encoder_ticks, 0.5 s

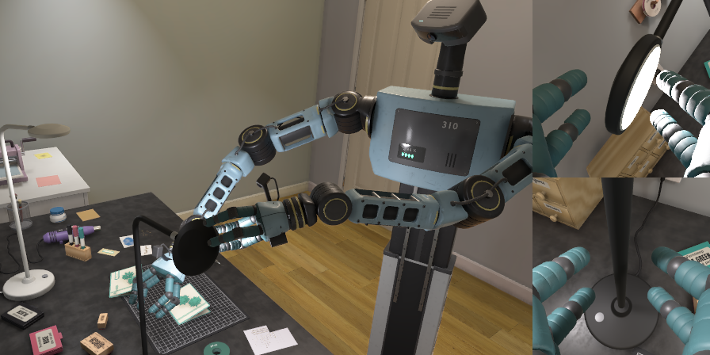R joints 47 59 -80 59 -50 2 -136, 622 -492 218, 81 1 -59, 1 -100 0, 46, tips 19 -31 131, 19 31 131, -19 30 131, -19 -30 131. L joints 65 -19 -57 42 -141 22 -128, 649 -267 496, 62 -74 -26, -68 -35 -64, 52, tips 18 34 131, 19 -34 131, -19 -34 131, -19 33 131. Torso joints 885. Camera 1195 144 878, -81 -46 -36, -51 86 4
2579,2723,1141,2715,1482,2069,503,46,19,-31,131,19,31,131,-19,30,131,-19,-30,131,2786,1830,1400,2531,448,2296,595,52,18,34,131,19,-34,131,-19,-34,131,-19,33,131,885

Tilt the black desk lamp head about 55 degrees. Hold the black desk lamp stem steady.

2683,2800,975,2827,1524,2013,540,46,19,-31,131,19,32,131,-19,31,131,-19,-30,131,2749,1910,1382,2695,366,2360,700,52,19,35,131,19,-33,131,-19,-34,131,-19,34,131,884
